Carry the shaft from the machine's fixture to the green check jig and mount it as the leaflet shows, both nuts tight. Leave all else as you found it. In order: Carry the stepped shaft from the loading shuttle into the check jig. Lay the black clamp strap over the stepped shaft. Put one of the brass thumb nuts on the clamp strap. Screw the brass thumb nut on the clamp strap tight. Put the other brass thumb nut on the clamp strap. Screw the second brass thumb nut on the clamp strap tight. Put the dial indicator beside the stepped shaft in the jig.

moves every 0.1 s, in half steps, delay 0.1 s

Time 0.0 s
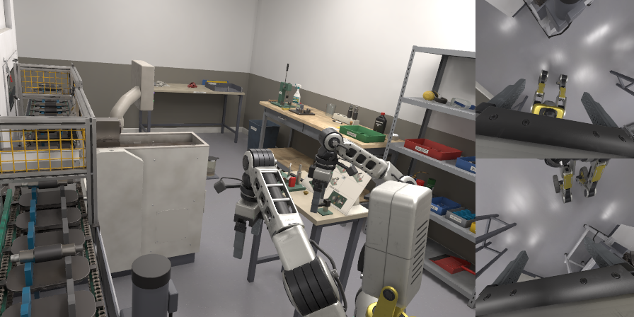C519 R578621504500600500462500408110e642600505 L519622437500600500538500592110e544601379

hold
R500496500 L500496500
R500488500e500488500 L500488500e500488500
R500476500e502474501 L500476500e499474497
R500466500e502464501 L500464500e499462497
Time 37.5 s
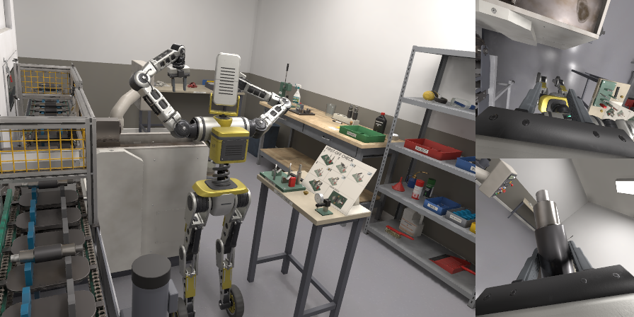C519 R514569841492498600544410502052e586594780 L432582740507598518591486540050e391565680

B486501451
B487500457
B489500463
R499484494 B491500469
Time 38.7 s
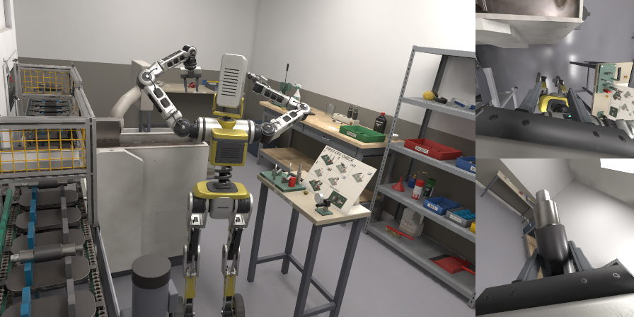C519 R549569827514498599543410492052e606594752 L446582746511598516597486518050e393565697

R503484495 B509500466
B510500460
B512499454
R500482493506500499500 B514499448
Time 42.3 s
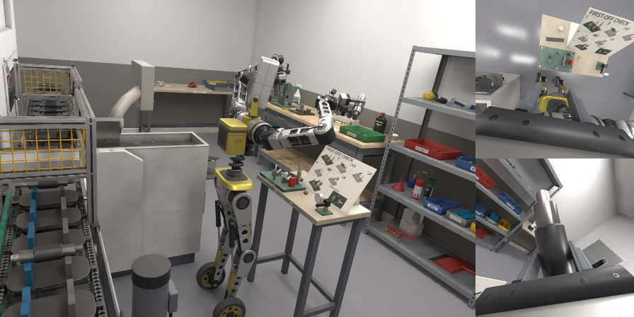C519 R673569706600499505501410456052e611594635 L574582790518598493538486408046e515566833

R485514533498492496500 L504532519501478503500
R478528553495488497500 L507552532502466504500
R473542569492484497500 L512566539502456504500
R467556584489478498500 L514572543499450504500e504530527
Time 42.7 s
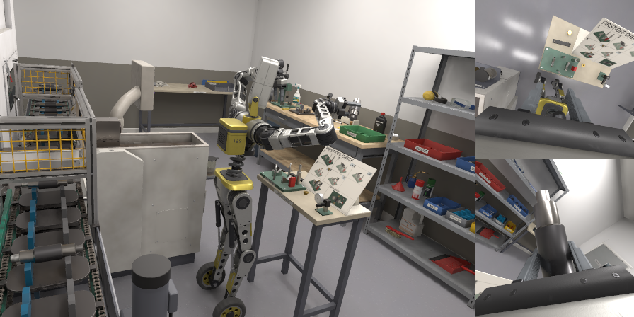C519 R669579717599500515506408461052e613595638 L576593796516599498559489420046e514569837

R464564592489476498500 L514574543499448504500e505530525
R462570595489476498500 L514574543499448504500e501524520
R458572594491476496500 L514574543499448504500e500520514
R452574588492476497500 L514574541498448506500e503520514
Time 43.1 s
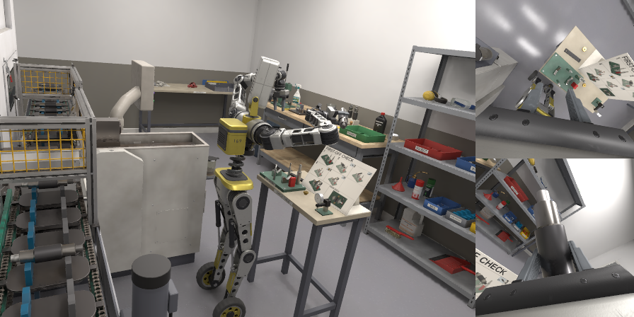C519 R662597738594502533513405471052e620597648 L580610806512599503586491450046e515575841

R448578583491478499500 L514572541498448506500
R444578578492478497500 L514572541498448503500e511532522
R441578573492478497500 L514574541498448503500e513536523
R437580568492480497500 L514574541497448505500e512530518
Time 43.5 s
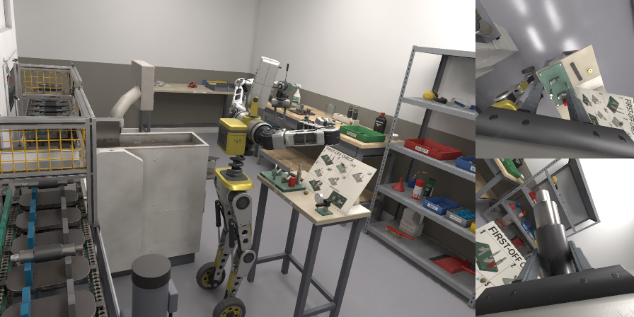C519 R651618755587507548518403481052e626603662 L584626815506600505599495488046e517581845

R432580565492480497500 L515574539496448502500e511524512
R425582560492480497500 L515574539496448502500e512532515
R421578555492478497500 L515572539496450502500e515538517
R420572547493478500500 L516570537496450502500e515538517
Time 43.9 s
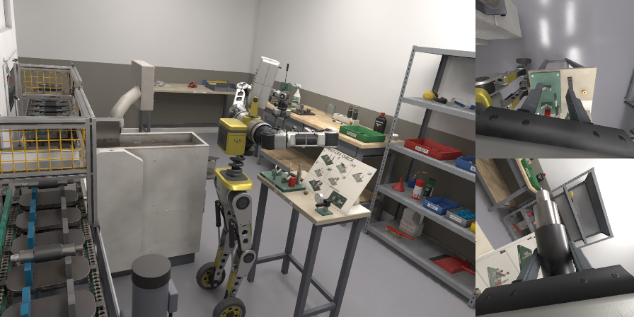C519 R635639769579511560520402492052e630612678 L588643824501600503596498527046e520588849

R418562536494480498500 L515564532497454501500e513540516
R413556525494480498500 L510550524497464501500
R406550518493478500500 L505534518497476501500
R406542511494478498500 L502516508498488499500
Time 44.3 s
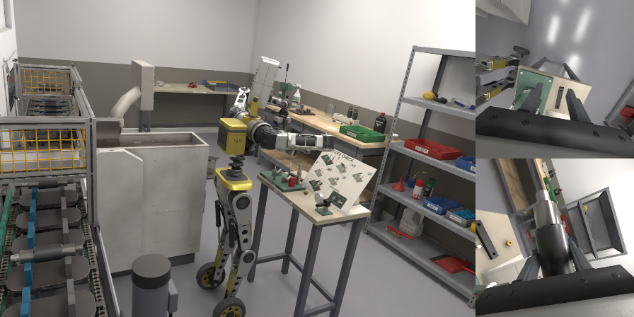C519 R617655775569517571522402502052e629621691 L591655830499600500585501553046e522594851

R411538507494478498500
R429530505496484499500 L498498499
R450524502498490499500
R470522501501494498500
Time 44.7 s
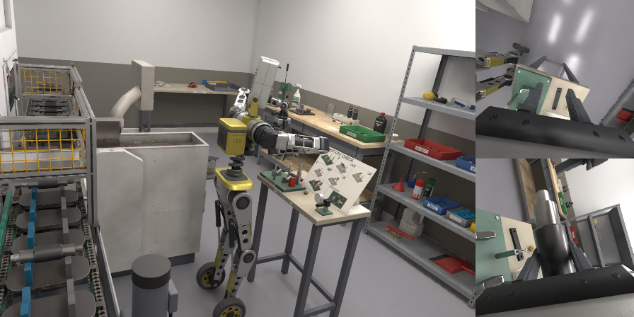C519 R601664777560521577521403510052e626627700 L591655831500600500584500554046e522595851

R483522500503496499500
R491518499503498499500
R494516498
R496506499
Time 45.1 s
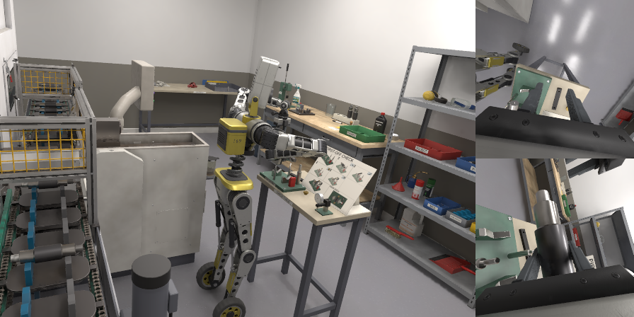C519 R599671777558522578521403511052e625631701 L591655830500600500584500554046e522595851

hold
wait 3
L498498499
R502488501 L497498498
R502490501
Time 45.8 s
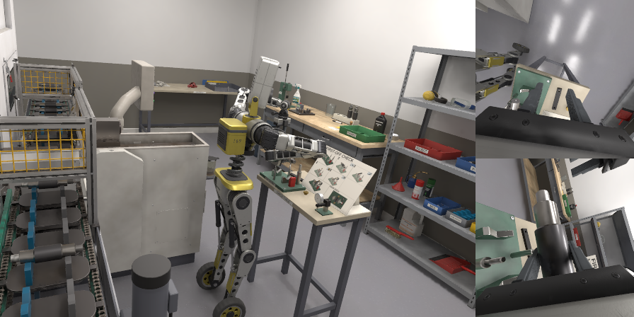C519 R599672777558522578521403512052e625632701 L591655830500600500584500554046e522595851

L497498498
R498488499
hold
L498498499
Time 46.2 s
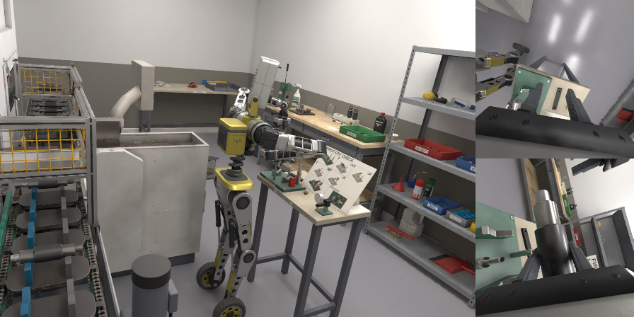C519 R600672777558522578521403512052e625632701 L591655830500600500584500554046e522595851

R497496501
R497512501
R496528502504498501500
R499534502
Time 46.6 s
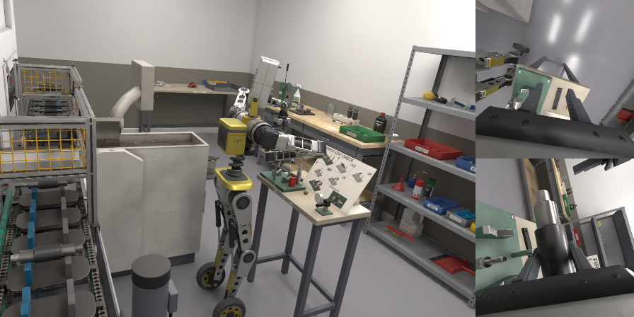C519 R600676777558522578521403511052e625635701 L591655830500600500584500554046e522595851

R499532502
R497528501504498498500
R496522499
R498518499
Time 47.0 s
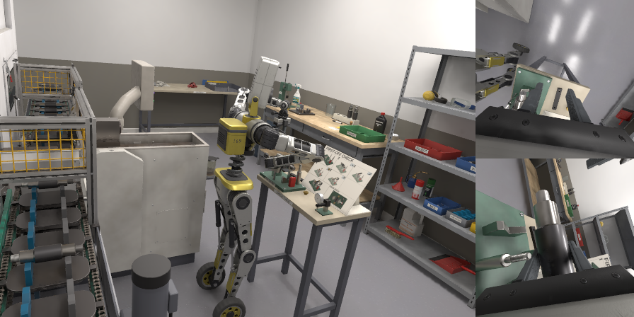C519 R600685777557521579522403511052e623640702 L591655830500600500584500554046e522595851

R496514502
R493512507
R492510509
R494510505
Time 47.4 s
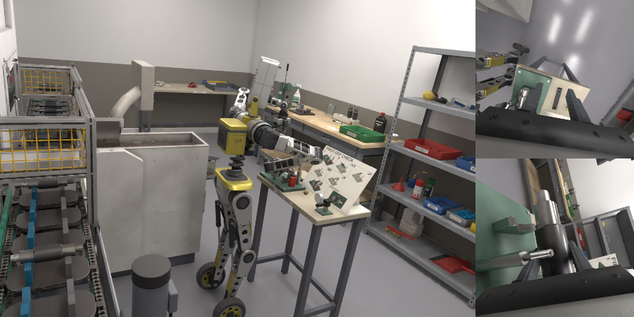C519 R599691779557521579521403511052e622643703 L591655830500600500584500554046e522595851

R497514501
R497514498
R496510499
R496504499
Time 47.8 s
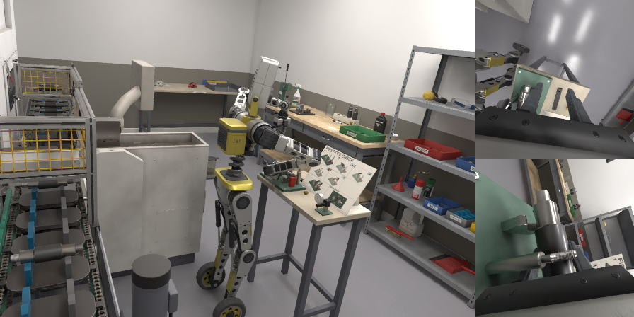C519 R599696779557521579522403511052e620647704 L591655830500600500584500554046e522595851

R498502499
R499500497
R499498497
R501492496
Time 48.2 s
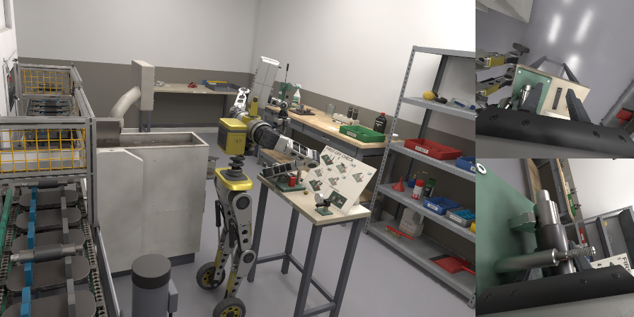C519 R599699779557521579521403511052e620648703 L591655830500600500584500554046e522595851

R503492492
R504490491e504504483
hold
hold
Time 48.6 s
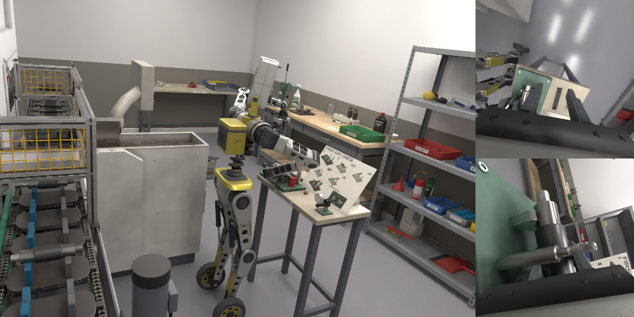C519 R599699778557521579521403511052e620649702 L591655831500600500584500554046e522595851

L502500497
R501494496502500501500 L515516486498500499500
R501502498501500503514 L529536471497500498500
R500502500501500503512 L544556457493500496500
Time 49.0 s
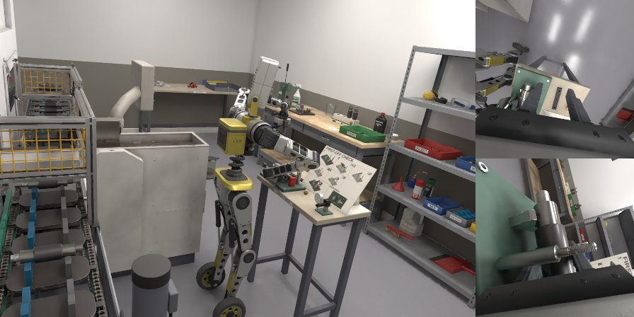C519 R599699778557522579522403511053e620649702 L593658828500600499584500554046e526595851

R498508496 L556572449492498494500
R494500491 L563580446491498492500
R488490482499496502500 L565580443491500492500e574522480
R479486471500492500500 L567580441490500493500e577528475
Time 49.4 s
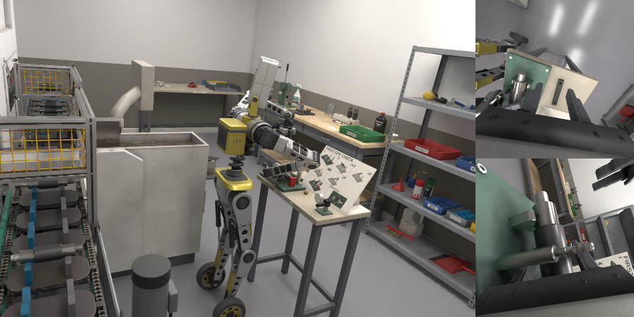C519 R599698777556522580523403511064e621648701 L605674817504600493584500555046e542599848

R473488462500486500500 L567582441490500493500e578538471
R472486459499480502500e516488458 L565580443491500492500e569544470
R474482460497480505500e520486446 L560572447491500492500e562546469
R481474470486496524500e519474457 L548556458493500493500e547538474
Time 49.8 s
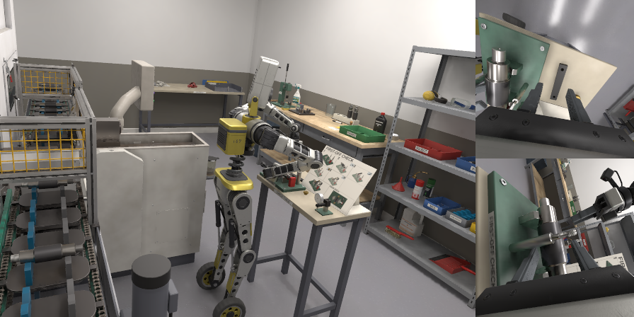C519 R593695769546523585523404514064e624645693 L619692805508599486584501555046e558609841

R492466483474516545500e517454485 L534540472495500494500
R503464485470540555500e510464507 L518520488
R510468482470556555500
R512470475472566551500 L501500498500500500500
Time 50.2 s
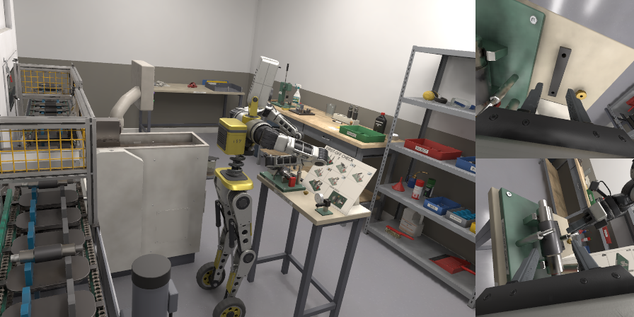C519 R592688765548553570556420522064e626639692 L625699799511598483584500555046e562613838

R511474469475572548500
R512476467477576545500e492496540
R514476466479576541500e502456540 L499498502
R515476467484580538500e508438527
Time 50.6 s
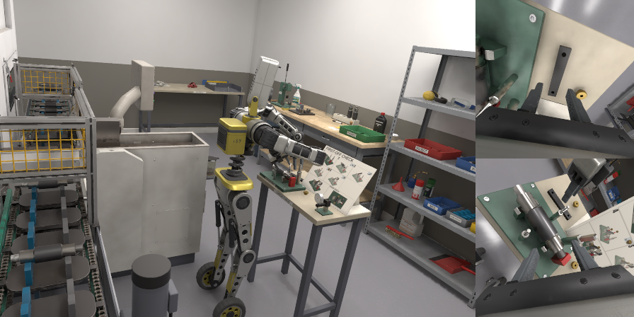C519 R595682758551581530586449494064e625637699 L626699799511598483584500555046e562613838

R516480465490582537500e514428505
R519482465495584535500e516424484
R524484465500584532500e515426467
R527488468508584527500e513440449 Le500498500
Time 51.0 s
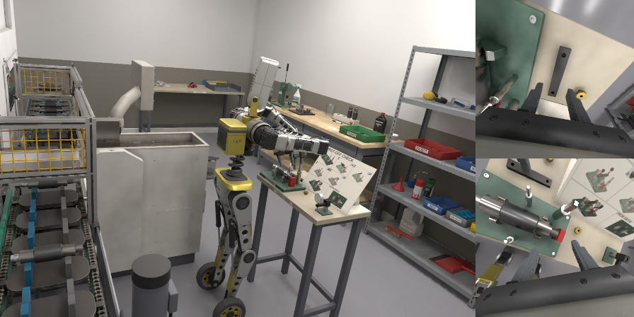C519 R599677750534594497577471443064e628622696 L625699799511598483584500555046e562613838

R530492470513586523500e511474437
R533496469514588522500
R535500470514588519500
R538504473513588513500
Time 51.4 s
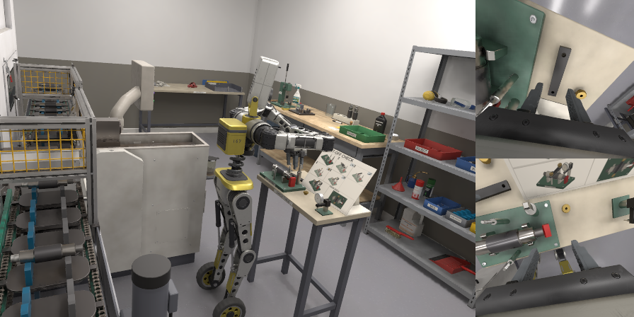C519 R606676744512599491528488405064e630620681 L625699799511598483584500555046e562613838

R538504475510588510500
R540508476508588506500
R545512477506588502500e495508453
R546520478504588501500e495506458
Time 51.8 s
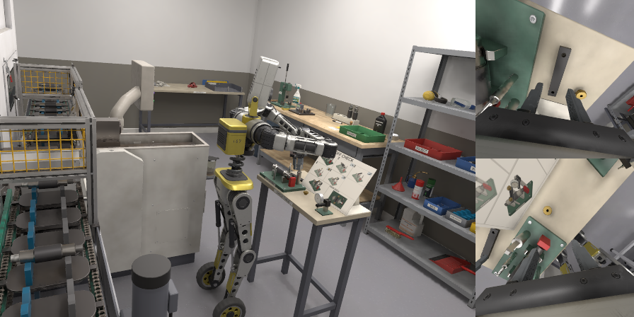C519 R614677738501600495462496407064e629623669 L625699799511598483584500555046e562613838

R548532482504588498486
R547560491504574498500
R546582500503556499500
R537580506501534498500
